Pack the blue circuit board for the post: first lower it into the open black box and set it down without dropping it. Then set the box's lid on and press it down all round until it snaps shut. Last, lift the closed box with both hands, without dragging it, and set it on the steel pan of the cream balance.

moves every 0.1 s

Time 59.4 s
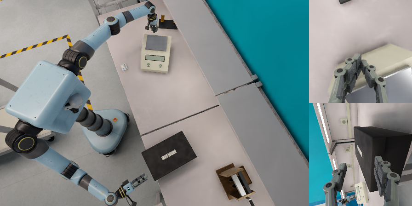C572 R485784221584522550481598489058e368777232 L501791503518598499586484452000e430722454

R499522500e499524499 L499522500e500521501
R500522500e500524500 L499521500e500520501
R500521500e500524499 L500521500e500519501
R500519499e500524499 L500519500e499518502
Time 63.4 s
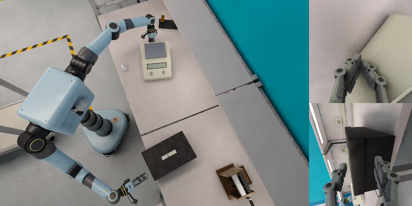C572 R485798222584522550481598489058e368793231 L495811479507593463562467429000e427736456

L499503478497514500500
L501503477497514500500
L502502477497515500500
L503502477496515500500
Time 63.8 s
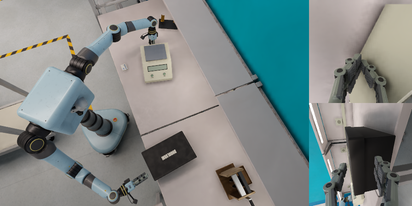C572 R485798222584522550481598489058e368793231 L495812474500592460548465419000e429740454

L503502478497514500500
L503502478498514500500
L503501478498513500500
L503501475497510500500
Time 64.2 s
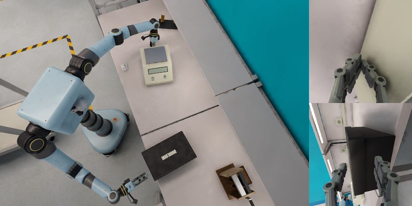C572 R485798222584522550481598489058e368793231 L495812468493591458533463413000e433745451

L503500473497506500500
L502500471497504500500
L503500470497502500500
L503500469497501500500
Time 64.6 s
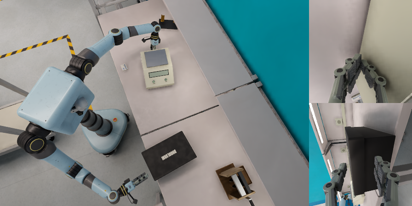C572 R485798222584522550481598489058e368793231 L496812460490589455529459413000e431745452

L503499469497501501500
L503499469
L504499469497501500500
L503499469497501500500
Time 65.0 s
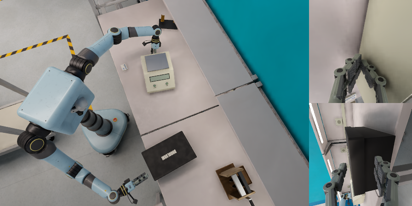C572 R485798222584522550481598489058e368793231 L496812451489587452530457415000e429744453

L503499469497501500500
L503499469497501501500
L503500468497501501500
L503500469497501500500
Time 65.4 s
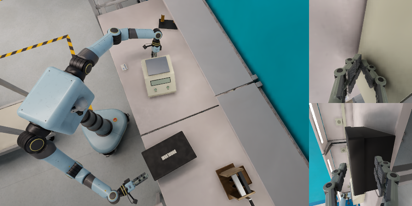C572 R485798222584522550481598489058e368793231 L497812442488585449530454417000e429745453

L502499471497501500500
L502499475
L502499480
hold
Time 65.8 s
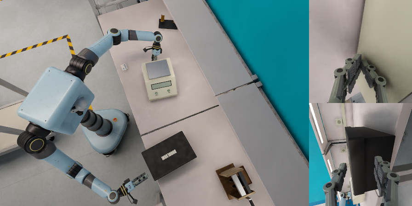C572 R485798222584522550481598489058e368793231 L498812435488584446530452418000e428746453

hold
hold
hold
R500500499 L500501495
hold
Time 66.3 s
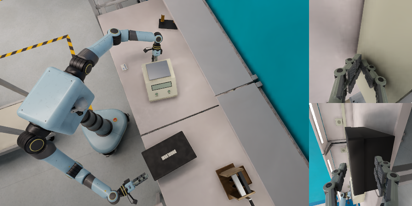C572 R485798221584522550481598489058e368793231 L498812434488583446530451418000e428746453

hold
L499501498500501500500
L498501500500502500500
L493501501499507500500
L488500501498512500500
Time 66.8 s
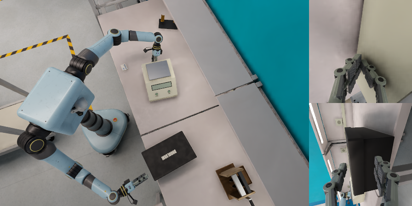C572 R485799221584522550481598489058e367793231 L498812434487583446529451418000e428747452

L484500501498516501500
L483500500498517501500
R500500501 L487499496499514501500
R500500500 L494499491499509500500
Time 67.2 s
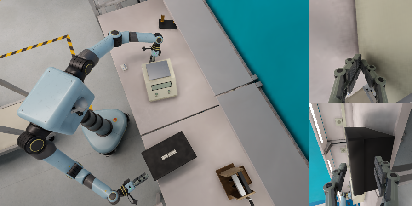C572 R485799221584522550481598489058e368793231 L492812434475581447511448415000e429749451

L500499486
L504500483499500500500
L506500478499498500500
L509500473498497500500
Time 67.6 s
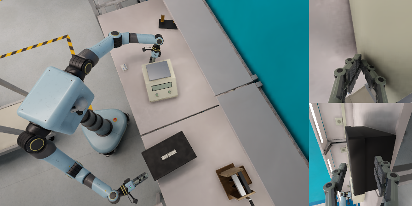C572 R485798222584522550481598489058e368793232 L491812431472581449509449414000e429751451

L511500469498497500500
R500501498 L511500469498497500500
L510500472498497499500
R501500500 L509499474497496499500
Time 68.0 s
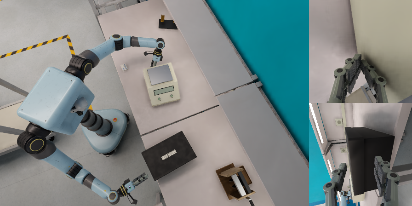C572 R485798221584522550481598489058e367793231 L494812422474581448512449415000e431755447

R501500500 L508499475498496499500
L509499474497496499500
L510499473498497499500
L511499472497497500500
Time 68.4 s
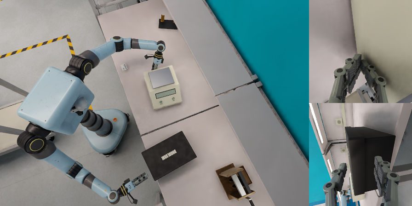C572 R485798222584522550481598489058e368793231 L497812415476581446515448416000e432758445

L510499472498497500500
L510500472498496499500
L510500473498497499500
L510500472497497499500
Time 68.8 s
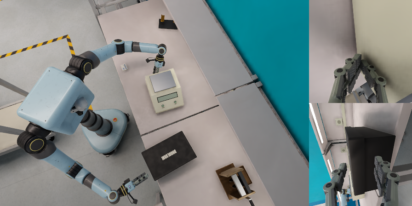C572 R485798222584522550481598489058e368793231 L500812408478581445519448417000e434761442

L511500472497497499500
L511499472498496499500
L511499472
L510499473498497499500
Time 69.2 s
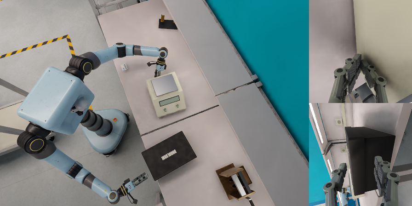C572 R485798222584522550481598489058e368793231 L503812400480580443522447418000e436765437

L511499473498497499500
L511499473497496499500
R500501498 L511499472497496499500
L511499474498497500500
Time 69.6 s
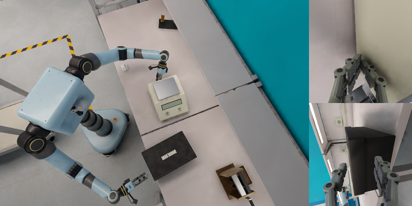C572 R485798222584522550481598489058e368793231 L506812393482580442526447419000e438768433

L511498474498497499500
L510498477
L508498479498498499500
L508499479498498500500
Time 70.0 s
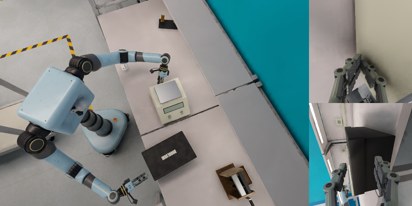C572 R485798222584522550481598489058e368793231 L509812386484579441528447420000e440771428

L509499479498497500500
L509499479
L509499479498498499500
L509499479497498499500
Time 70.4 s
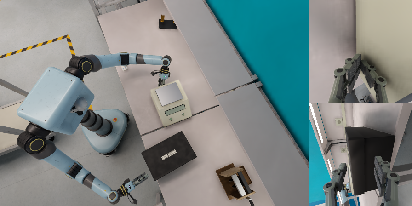C572 R485798222584522550481598489058e368793231 L511812382485579441530447421000e442773424

L509499479
L508500479498498499500
L509500478498497499500
L509499479
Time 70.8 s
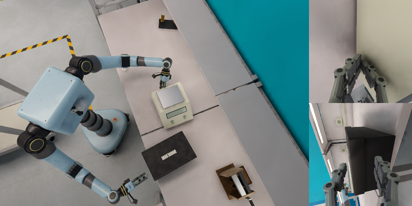C572 R485798222584522550481598489058e368793231 L514812377487579440533446423000e443774421

L508499481498498499500
L506499484
L504499487
hold
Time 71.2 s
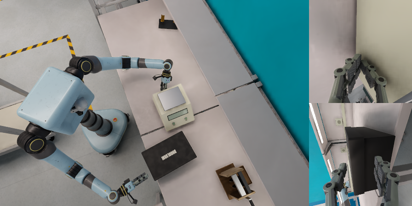C572 R485798222584522550481598489058e368793231 L516811373488578439534446423000e444775418

hold
hold
hold
R500500499 L501501495
hold
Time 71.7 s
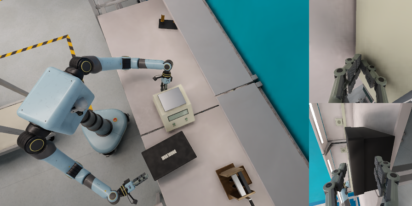C572 R485798221584522550481598489058e368793231 L516811372488578439534445424000e444775418

L500500497
L499499500
R500500500 L496495505500500500500
L491488510501500501500
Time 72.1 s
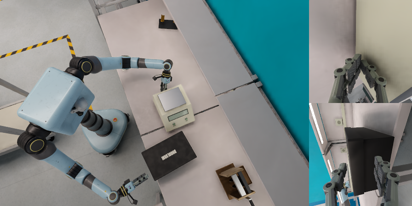C572 R485799221584522550481598489058e367793231 L516811373488578438533445424000e444775419

L482475510503500502500
L474464506505499503500
L468455496506498504500
R499499499 L465453485505497505500
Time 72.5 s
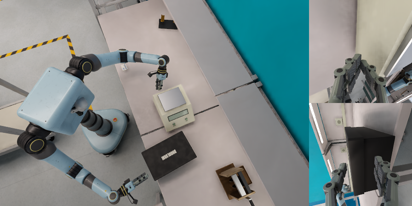C572 R485798222584522550481598489058e368793232 L505796374486582444537452421000e440770429

L466457470501494504500
L469464458496492503540
L478474447491490501540
L487484439487490498540
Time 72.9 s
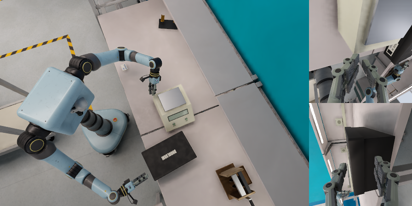C572 R485798221584522550481598489058e368793231 L494783357492579439547449428013e438769433

L497495434485491494540
R500500500 L503501433484493490537
L508507433485494487500
L510510433488495484500
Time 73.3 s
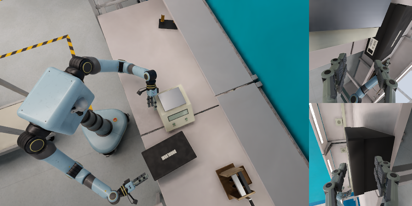C572 R485798221584522550481598489058e368793231 L495785331508565424544430444057e435784416

L512514434491495481500
L512515435493495480500
L512518436494494481500
L512518437495494483500
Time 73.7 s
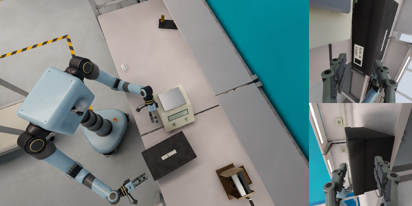C572 R485798221584522550481598489058e368793231 L501791305529553420527415454057e424799386

L513519439494494486500
L514518443493494488500
L512516456493495492500
L510511470494496495500
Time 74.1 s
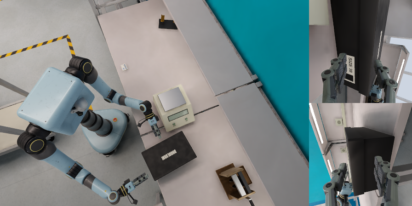C572 R485799221584522550481598489058e368793231 L506797287540542418518409463057e415801363

L506505485496497497500
L502502494
hold
hold
